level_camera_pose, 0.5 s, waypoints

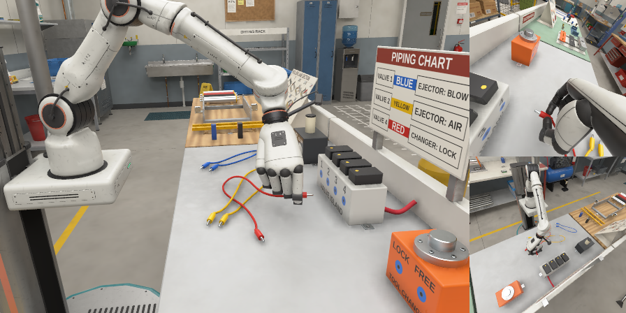R 145 395 780, 20 97 14, -10 16 -98, 0, tips 25 52 154, 26 80 156, 9 64 89, -14 61 79, -31 60 72. Base. Camera 460, -1 34 94, 100 3 0
R536599445520597514490516402000t500500500i500500500m500500500r500500500l500500500 B500500500

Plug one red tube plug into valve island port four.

R538605445518596519507518402000t504523487i505477486l501500500
